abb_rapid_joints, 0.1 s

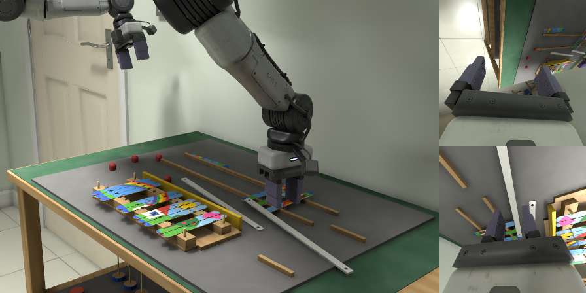R joints -1 52 -44 83 45 -51 111, 289 -432 73, 1 0 -100, -100 -8 -1, 34. L joints -33 24 14 122 50 -84 15, 223 330 235, 10 -38 -92, 22 -89 40, 94. Torso joints 658. Base. Camera -268 -1322 492, 41 87 -29, 91 -42 1
T_ROB_R: MoveAbsJ [-0.5,51.8,-44.1,83.2,45.3,-51.3,110.8], vmax, fine, tool0;
T_ROB_R: g_MoveTo 34.3;
T_ROB_L: MoveAbsJ [-33.4,24.0,13.6,122.3,49.8,-84.5,15.3], vmax, fine, tool0;
T_ROB_L: g_MoveTo 94.0;
Set_torso [658.4];
Set_base [0.0,0.0,0.0];

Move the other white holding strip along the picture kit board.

T_ROB_R: MoveAbsJ [-0.3,51.6,-44.1,81.9,46.4,-50.6,109.4], vmax, fine, tool0;
T_ROB_R: g_MoveTo 21.3;
